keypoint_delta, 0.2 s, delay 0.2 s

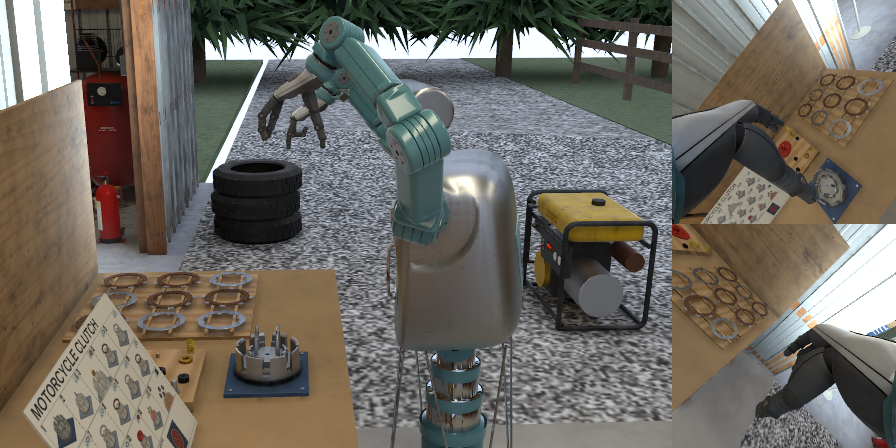R -90 423 2287, 0 100 0, -99 0 -14, 58, tips 15 -3 124, 15 95 126, 6 44 74. L -86 280 1629, 0 100 0, 97 0 -23, 96, tips 15 12 123, 21 -106 124, 4 -106 125. Base. Camera 776, 0 28 96, 100 0 0

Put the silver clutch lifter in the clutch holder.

R500500500474500496527500504t500520500i500483500m500500500 L500500500
